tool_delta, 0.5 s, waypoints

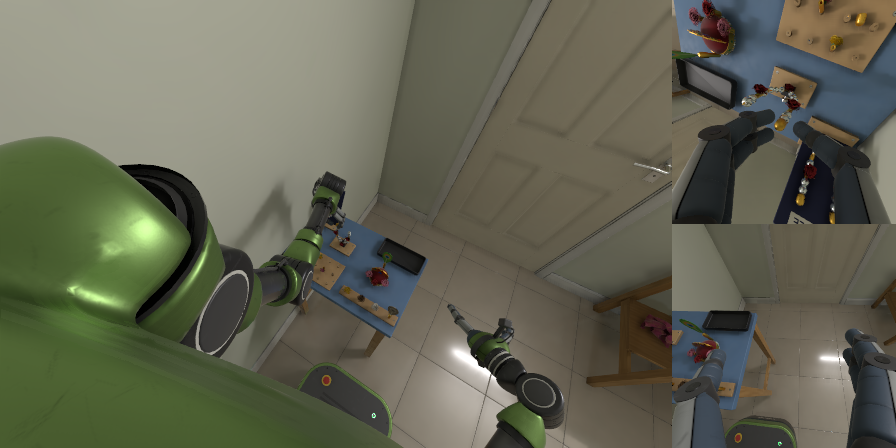R 392 749 191, 31 64 70, 91 0 -41, 126, tips 0 -75 146, 12 74 147, -12 74 147. L -5 861 590, 33 95 -2, -90 31 31, 20, tips 0 19 146, 12 -18 146, -12 -18 147. Base. Head 32 56. Camera 1024, 0 83 56, 100 0 0

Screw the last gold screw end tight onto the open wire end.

R500500499500500500500i500500500m500500500 L529514494516433437501t500500500i500500500m500500500 B500500500 E500500
